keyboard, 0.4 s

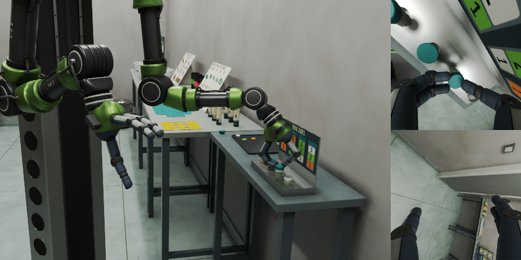R -106 255 731, 65 54 -54, 42 -84 -34, 126, tips 0 -75 146, 12 74 147, -12 74 147. L 284 427 1171, 11 99 -7, 84 -14 -53, 16, tips 0 17 128, 12 -17 131, -12 -17 131. Base. Camera 484, 1 26 97, 100 -3 0

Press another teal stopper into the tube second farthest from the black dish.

L> x15
